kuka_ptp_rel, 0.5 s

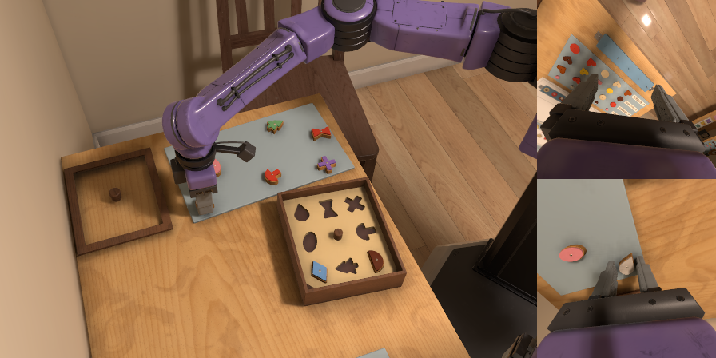R joints 93 74 76 64 -55 -97 58, 500 -605 825, 0 0 -100, 63 78 0, 36. L joints 132 -9 36 53 9 -99 64, 581 4 1028, 0 0 -100, 0 100 0, 94. Torso joints 668. Base. Camera 921 -141 1694, -49 -36 -80, -59 80 0

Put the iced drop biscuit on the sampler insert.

R: PTP_REL {A1 0.18, A2 -0.20, A3 -0.04, A4 -0.42, A5 0.25, A6 -0.33, A7 0.42}
R: GRIP(20.8)
